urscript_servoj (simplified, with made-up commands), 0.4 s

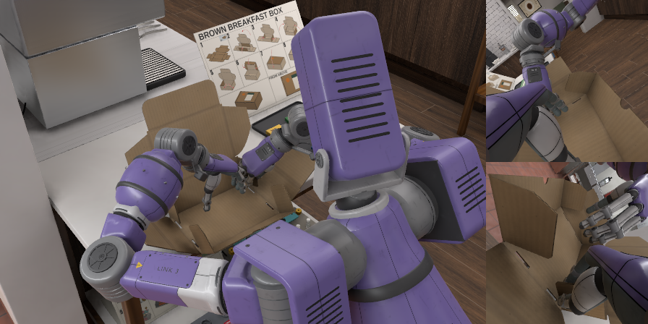R joints 87 50 -54 113 77 -61 -44, 533 -109 893, 44 -1 -90, 3 100 0, 0, tips 15 38 124, 20 52 125, 4 52 124, -13 51 122. L joints 106 38 -64 106 97 -74 -24, 469 23 952, 0 -1 -100, -3 100 -1, 88, tips 15 4 124, 21 -98 126, 4 -99 125, -13 -98 122. Torso joints 353. Base. Camera -320 569 1783, 63 -48 -60, -62 -79 -2
right: servoj([1.5167, 0.8807, -0.9348, 1.9702, 1.3374, -1.0662, -0.7741])
right: rq_move(255)
right: set_thumb([0.015, 0.038, 0.124])
right: set_index([0.020, 0.052, 0.125])
right: set_middle([0.004, 0.052, 0.124])
right: set_ring([-0.013, 0.051, 0.122])
left: servoj([1.8528, 0.6584, -1.1184, 1.8447, 1.7011, -1.2993, -0.4211])
left: rq_move(23)
left: set_thumb([0.015, 0.004, 0.124])
left: set_index([0.021, -0.098, 0.126])
left: set_middle([0.004, -0.099, 0.125])
left: set_ring([-0.013, -0.098, 0.122])
set_torso([0.353])
set_base([0.000, 0.000, 0.0000])

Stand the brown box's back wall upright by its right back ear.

right: servoj([1.5193, 0.8789, -0.9340, 1.9672, 1.3411, -1.0722, -0.7706])
right: rq_move(226)
right: set_thumb([0.015, 0.031, 0.124])
right: set_index([0.020, 0.061, 0.125])
right: set_middle([0.004, 0.060, 0.124])
right: set_ring([-0.013, 0.061, 0.122])
left: servoj([1.7751, 0.6232, -1.1378, 1.6183, 1.7146, -1.2717, -0.6873])
left: rq_move(22)
left: set_index([0.021, -0.097, 0.125])
left: set_middle([0.004, -0.098, 0.125])
left: set_ring([-0.013, -0.099, 0.122])
set_base([0.000, 0.000, 0.0001])
